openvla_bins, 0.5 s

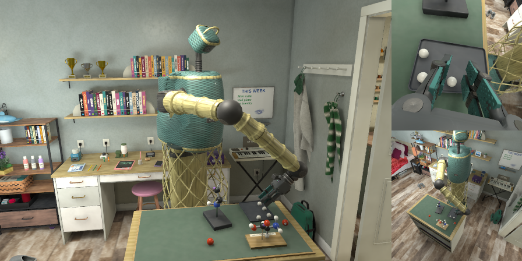R 357 356 1394, -70 70 17, -1 -24 97, 30. Camera 769, -1 -97 -25

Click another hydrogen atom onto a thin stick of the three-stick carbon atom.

127 141 131 128 128 128 68
